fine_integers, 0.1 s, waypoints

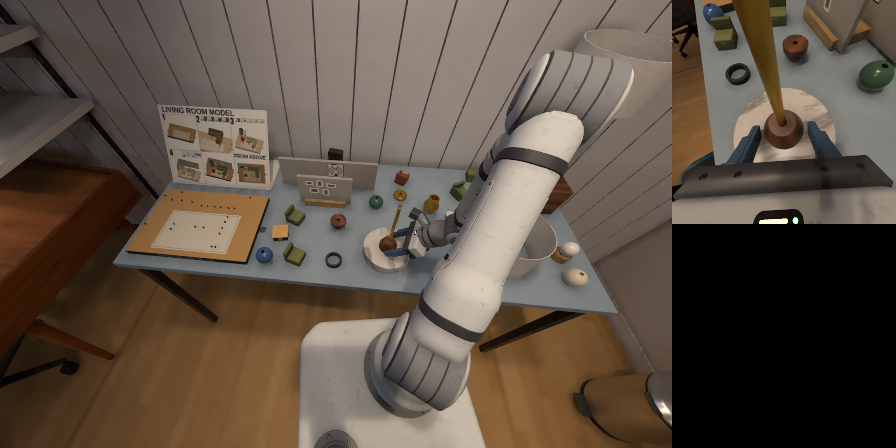R 421 -59 62, 30 60 -74, 89 -45 0, 66. Base. Camera -2 146 752, 60 -3 -80, -6 -100 0
42081,-5867,6177,-22366,-13810,-8608,6628,0,0,0

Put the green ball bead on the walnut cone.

43465,-9788,9696,-22455,-13903,-8604,8028,-96,0,1
